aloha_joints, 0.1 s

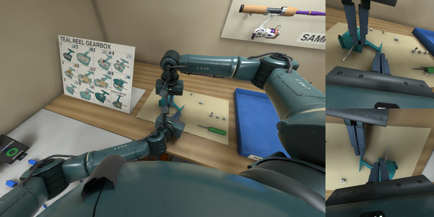R joints 78 43 -86 99 -99 88 -100, 472 -193 56, 0 -1 -100, 42 91 0, 6. L joints 47 4 -92 95 -16 -48 -109, 412 -216 29, 64 -69 -34, -74 -68 0, 2. Torso joints 352. Base. Head -20 49. Camera 103 -27 477, 62 -23 -75, -35 -94 0
[0.819, 0.062, -1.599, 1.657, -0.282, -0.838, -1.897, 0.02, 1.368, 0.757, -1.497, 1.724, -1.732, 1.531, -1.743, 0.05, 0.352, 0.000, 0.000, 0.000, -0.354, 0.848]

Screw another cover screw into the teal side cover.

[0.820, 0.062, -1.600, 1.657, -0.282, -0.838, -1.898, 0.03, 1.343, 0.759, -1.466, 1.726, -1.746, 1.540, -1.235, 0.04, 0.352, 0.000, 0.000, 0.000, -0.355, 0.848]
